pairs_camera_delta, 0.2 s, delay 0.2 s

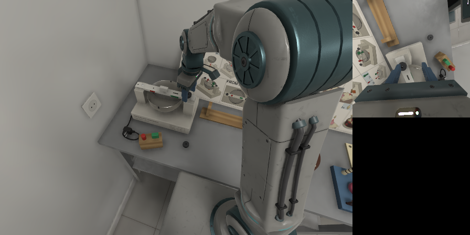R 51 -96 669, -1 56 83, -52 70 -48, 56. Base. Camera 719, 0 -56 -83

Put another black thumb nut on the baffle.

position x=-1 y=+48 z=-4 rotation rx=+0.1 ry=-20.5 rz=-30.8 | base forward=+0 left=+0 turn_left=+0.0
